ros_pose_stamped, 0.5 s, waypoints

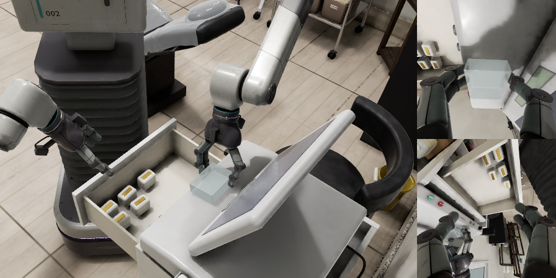R 472 62 960, -15 50 -85, -93 -37 -6, 100, tips 0 -59 146, 12 58 147, -12 58 147. L 523 343 932, 35 -7 -93, 69 70 20, 64, tips 0 42 145, 12 -39 146, -12 -39 147. Camera 1142 204 1724, -68 12 -73, 10 99 7
right_pose: {position: {x: 0.4720, y: 0.0625, z: 0.9598}, orientation: {x: -0.803, y: 0.531, z: 0.206, w: 0.175}}
right_gripper: {position: 0.0996}
right_thumb: {thumb_x: 0.0000, thumb_y: -0.0591, thumb_z: 0.1457}
right_index: {index_x: 0.0115, index_y: 0.0575, index_z: 0.1467}
right_middle: {middle_x: -0.0115, middle_y: 0.0576, middle_z: 0.1467}
left_pose: {position: {x: 0.5231, y: 0.3431, z: 0.9318}, orientation: {x: 0.386, y: 0.905, z: 0.034, w: 0.177}}
left_gripper: {position: 0.0639}
left_thumb: {thumb_x: 0.0000, thumb_y: 0.0418, thumb_z: 0.1453}
left_index: {index_x: 0.0115, index_y: -0.0392, index_z: 0.1465}
left_middle: {middle_x: -0.0115, middle_y: -0.0392, middle_z: 0.1465}

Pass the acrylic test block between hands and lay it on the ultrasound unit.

right_pose: {position: {x: 0.4716, y: 0.0623, z: 0.9600}, orientation: {x: -0.803, y: 0.531, z: 0.206, w: 0.175}}
right_gripper: {position: 0.0998}
right_thumb: {thumb_x: 0.0000, thumb_y: -0.0594, thumb_z: 0.1456}
right_index: {index_x: 0.0115, index_y: 0.0579, index_z: 0.1467}
right_middle: {middle_x: -0.0115, middle_y: 0.0580, middle_z: 0.1466}
left_pose: {position: {x: 0.5236, y: 0.3438, z: 0.9261}, orientation: {x: 0.384, y: 0.905, z: 0.034, w: 0.180}}
left_gripper: {position: 0.0489}
left_thumb: {thumb_x: 0.0000, thumb_y: 0.0154, thumb_z: 0.1396}
left_index: {index_x: 0.0115, index_y: -0.0165, index_z: 0.1425}
left_middle: {middle_x: -0.0115, middle_y: -0.0173, middle_z: 0.1425}
